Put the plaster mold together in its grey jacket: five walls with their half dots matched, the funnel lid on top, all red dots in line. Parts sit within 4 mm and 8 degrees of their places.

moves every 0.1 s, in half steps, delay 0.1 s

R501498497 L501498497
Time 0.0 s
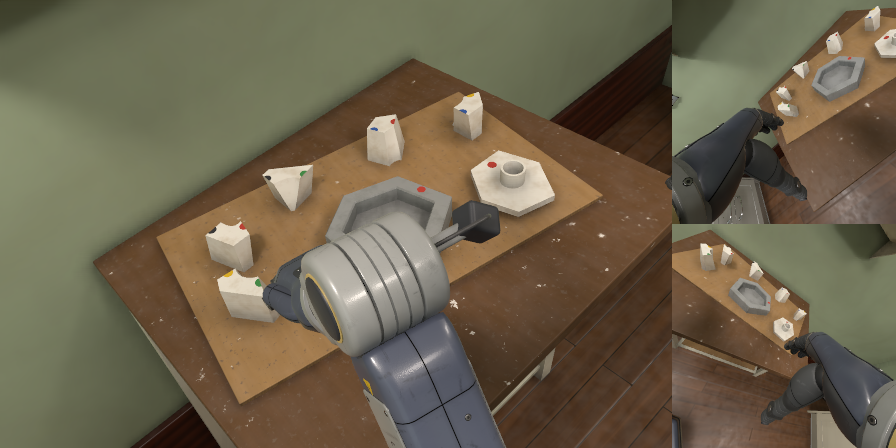C545 R580618358500600500449500586096t515488623i521606624m504606625r487607622l472604602e615634307 L483620332500600500551500414096t515512623i521394624m504394625r487393622l472396602e515628265

B502499503
B507495512
R500500500 B515490525
B522486537
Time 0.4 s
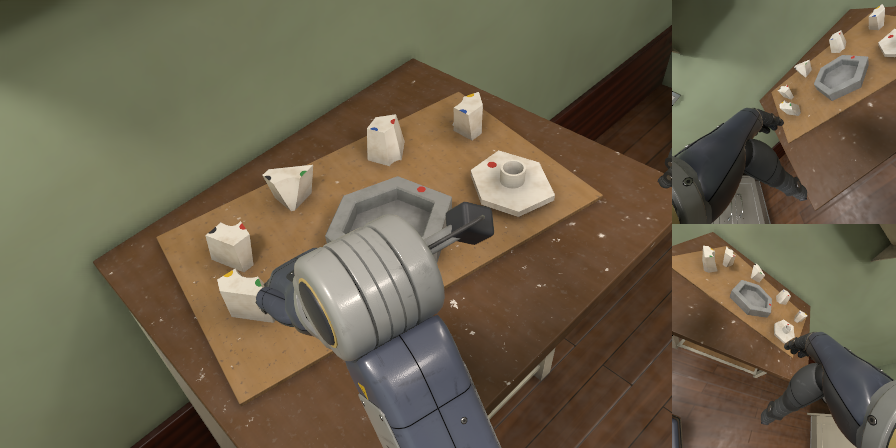C545 R578618360500600500446500584096t515488623i521606624m504606625r487607622l472604602e614634309 L480620331500600500554500416096t515512623i521394624m504394625r487393622l472396602e514628265

B529483547
L500502504 B534480556
B539477564
B542475570
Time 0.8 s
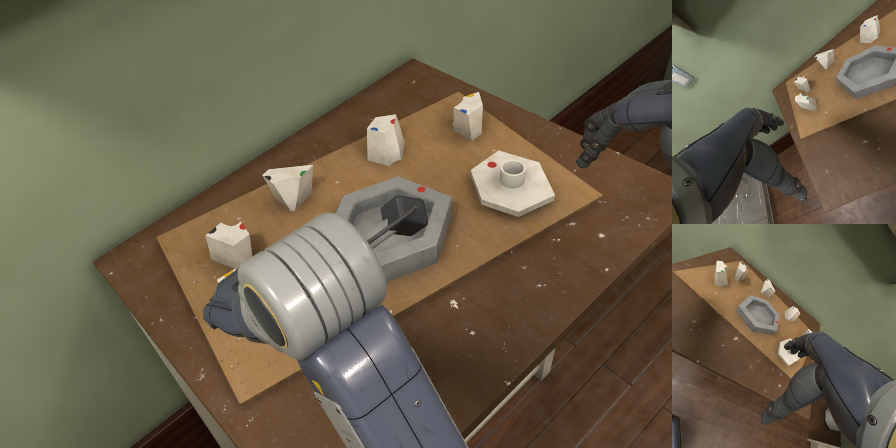C545 R559618374500600500434500575096t515488623i521606624m504606625r487607622l472604602e604634326 L467620330500600500566500425096t515512623i521394624m504394625r487393622l472396602e511628269

B544474574
B545474575
B545474574
B544475571
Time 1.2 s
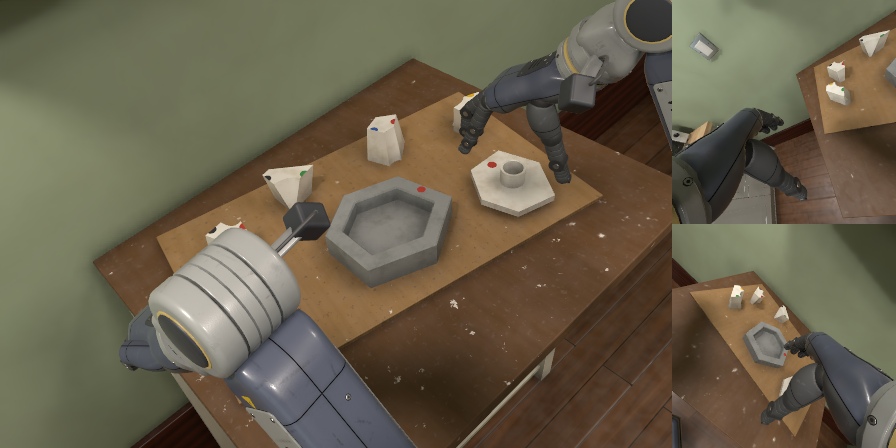C545 R529618387500600500419500558096t515488623i521606624m504606625r487607622l472604602e583634351 L449620323500600500581500442096t515512623i521394624m504394625r487393622l472396602e506628274

B541477567
B536479560
B530481551
B525484541
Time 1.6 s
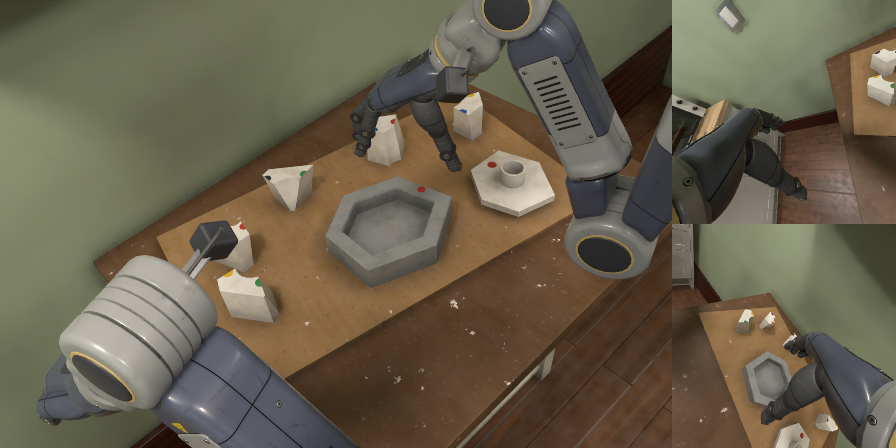C545 R500619393500600500409500541096t515488623i521606624m504606625r487607622l472604602e560634368 L434620315501600500591499459096t515512623i521394624m504394625r487393622l472396602e500628277

B518489531
B511493519
hold
hold
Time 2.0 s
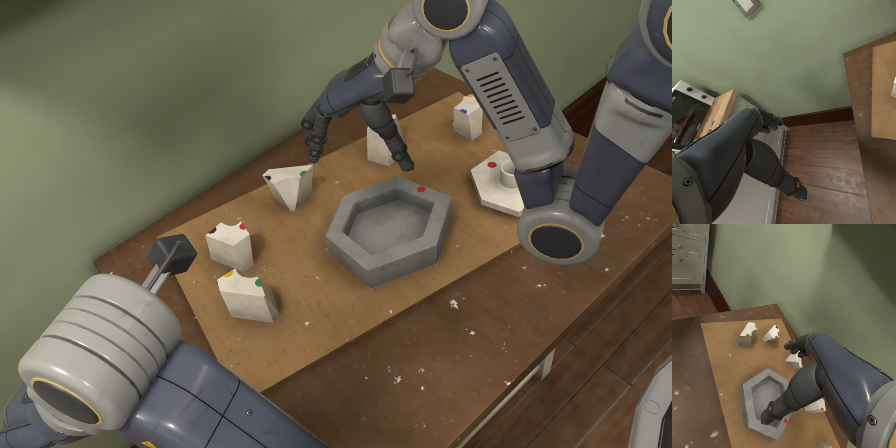C545 R488619393500600500406500533096t515488623i521606624m504606625r487607622l472604602e547634375 L429620310500600500594500467096t515512623i521394624m504394625r487393622l472396602e497628279

B500500500
hold
Ri501500500r500489501l500498501
Ri502500500m501500500r500458494l502476507
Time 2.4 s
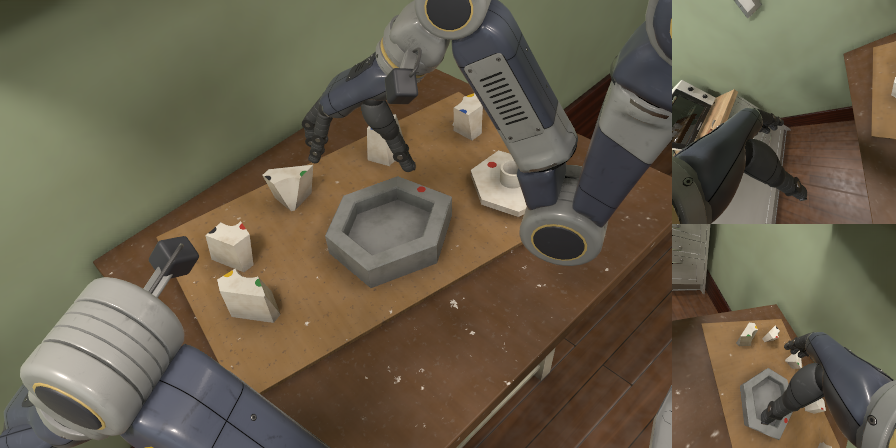C545 R488618393500600500406500533096t515488623i521606624m504606625r487607622l472604602e547634375 L430620310500600500594500467096t515512623i521394624m504394625r487393622l472396602e497628279

Rm502500500r502436467l506446496
Ri502500500m502500500r503447447l507438468
Rr502475452l504460454
Rl502486464
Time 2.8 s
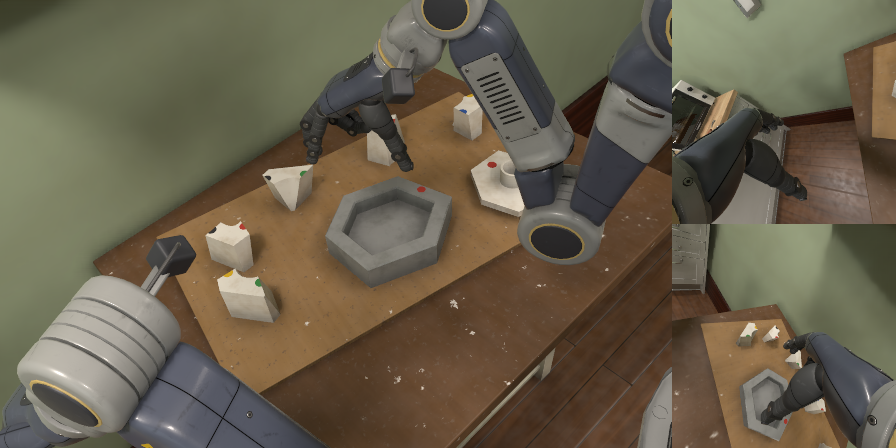C545 R488618393500600500406500533096t515488623i523605624m506606625r490540582l478542588e547634375 L429620310500600500594500467096t515512623i521394624m504394625r487393622l472396602e497628279

Rr500500493
Rt500501500i500499500m500499500r500500498l501501493
R501502502t500509501i500488501m500491500
R504504507500502500500t500511501i500485501m500488500
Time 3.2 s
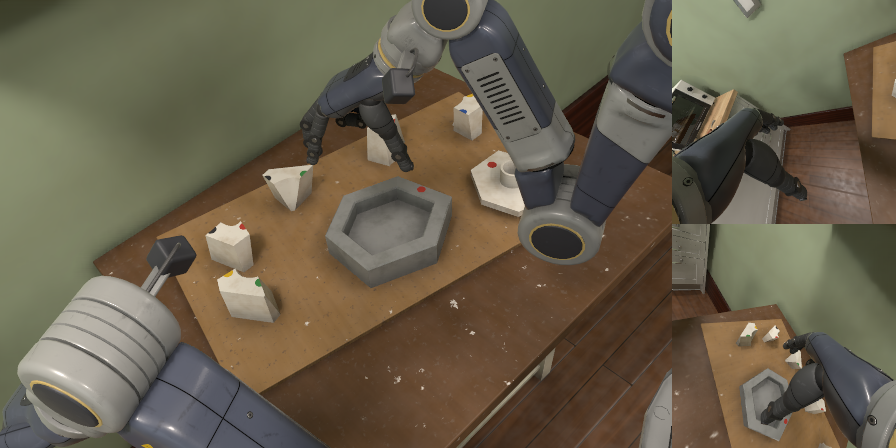C545 R488618393500600500406500533096t515488623i524604625m506606625r490540567l479539561e547634375 L429620310500600500594500467096t515512623i521394624m504394625r487393622l472396602e497628279

R505514525500506500500t500515501i500486500m500488500r500500499
R507530549500512500500t500513500i500489500m500488500
R510542573500518500500t500512500i500495500m500488500
R512548592500522500500t500507500i500494500m500494500
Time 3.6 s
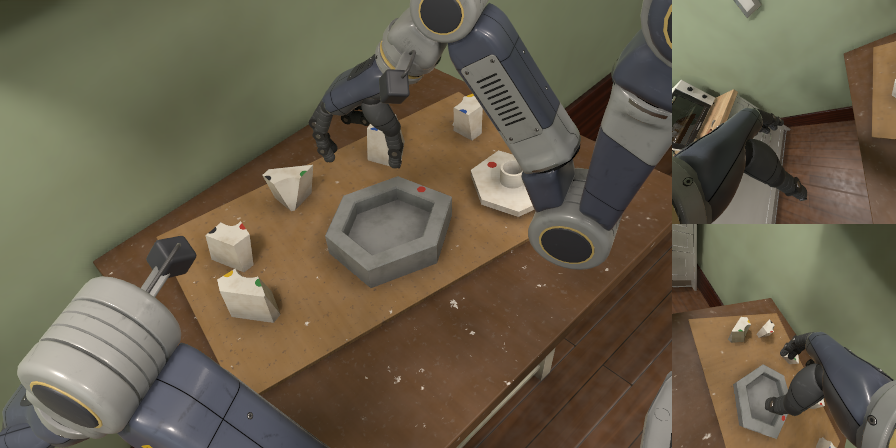C545 R489623401500600500408500540068t515505624i524587625m506590625r490540566l479539559e550635374 L429620310500600500594500467096t515512623i521394624m504394625r487393622l472396602e497628279

R512550604501524502500t500504500i500497500m500495500
R513552610503526501500t500505500i500497500m500499500
R514552612503528501500t501514499i499494500m500494499r500501498l500500498
R513550610503528501500t500504500i500497500m500497500r500501500l500499500
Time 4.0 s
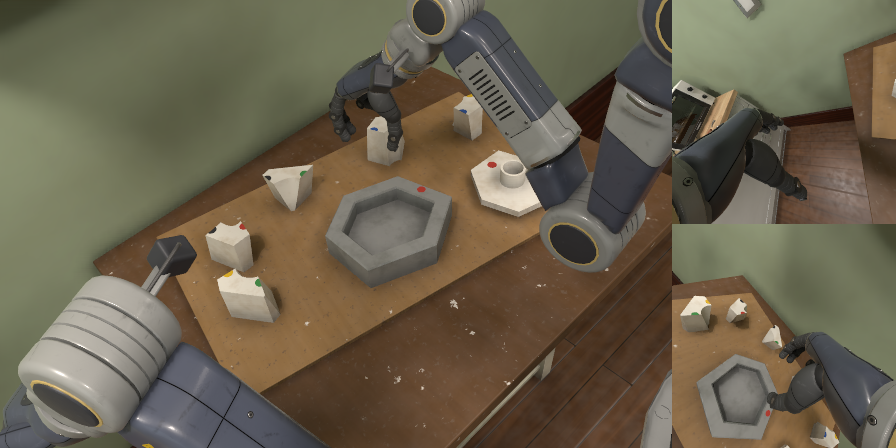C545 R491635424500600499417501556056t515512624i524582625m506584625r490540566l479539559e555636373 L429620310500600500594500467096t515512623i521394624m504394625r487393622l472396602e497628279

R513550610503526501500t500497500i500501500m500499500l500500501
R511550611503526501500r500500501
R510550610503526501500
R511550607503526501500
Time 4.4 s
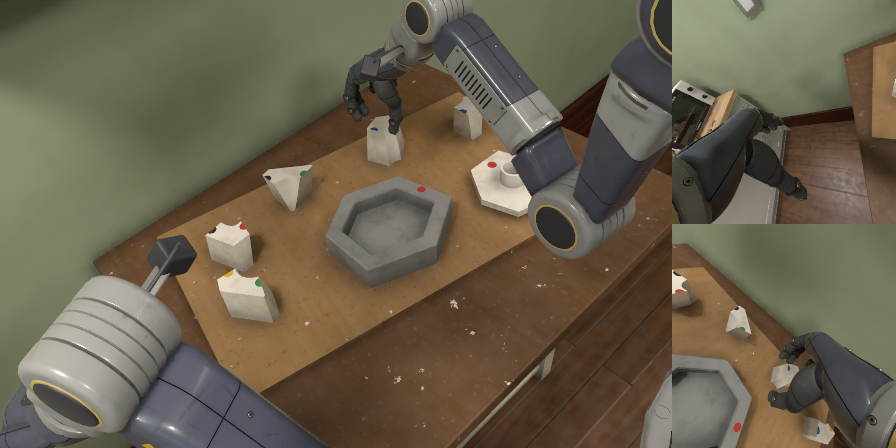C545 R494647449500600500430500572054t515513624i524582625m506582625r490541566l478539560e552635377 L429620310500600500594500467096t515512623i521394624m504394625r487393622l472396602e497628279

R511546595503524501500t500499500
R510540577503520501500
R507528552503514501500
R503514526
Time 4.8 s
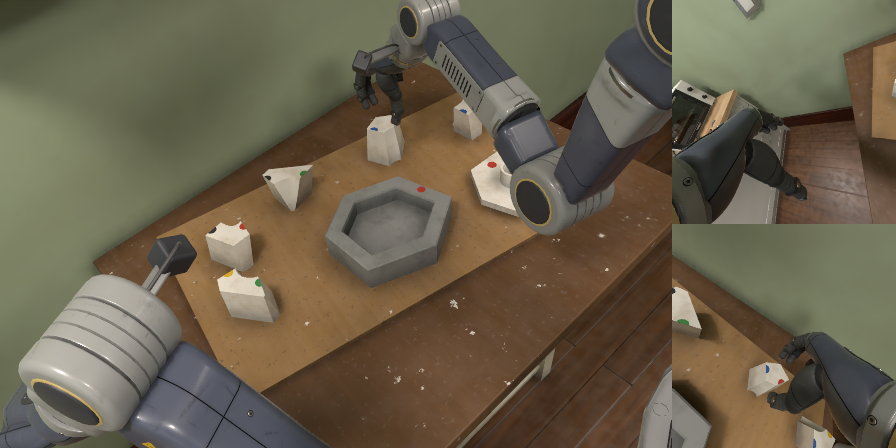C545 R496657469500600500443500582056t515511624i524582625m506582625r490541566l478539560e548633384 L429620310500600500594500467096t515512623i521394624m504394625r487393622l472396602e497628279

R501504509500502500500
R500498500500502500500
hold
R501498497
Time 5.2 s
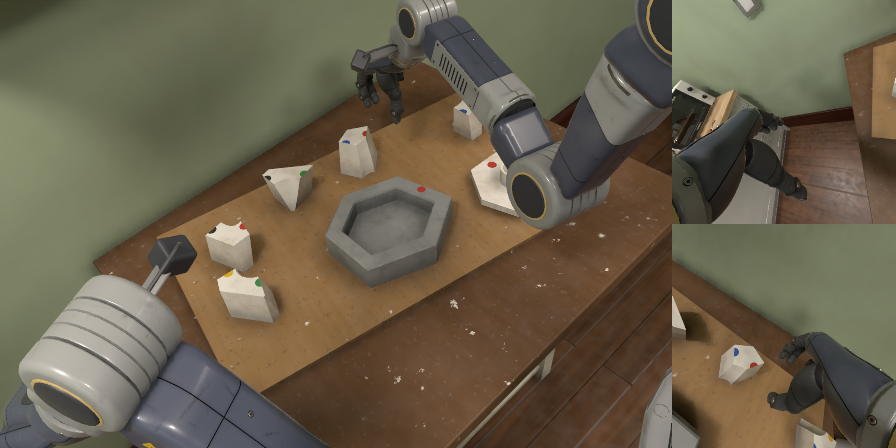C545 R496658471500600500445500583056t515511624i524582625m506582625r490541566l478539560e547632386 L430620310500600500594500467096t515512623i521394624m504394625r487393622l472396602e497628279

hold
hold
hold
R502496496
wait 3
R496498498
